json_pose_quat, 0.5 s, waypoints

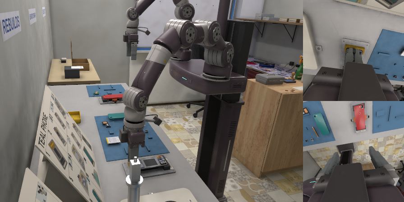R 345 -227 283, 0 0 -100, 0 -100 0, 94. L 496 412 48, 1 0 -100, 0 -100 0, 7. Base. Camera 690 1092 534, -32 -88 -35, -94 32 6
{"right": {"position": [0.345, -0.227, 0.283], "rotation": [0.000, 1.000, 0.000, -0.001], "gripper": 0.094}, "left": {"position": [0.496, 0.412, 0.048], "rotation": [0.000, -1.000, -0.001, -0.003], "gripper": 0.007}, "base": [0.000, 0.000, 0.000]}

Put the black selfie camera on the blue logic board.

{"left": {"position": [0.496, 0.412, 0.035], "rotation": [0.003, -1.000, 0.000, -0.002]}, "base": [0.001, -0.001, -0.001]}
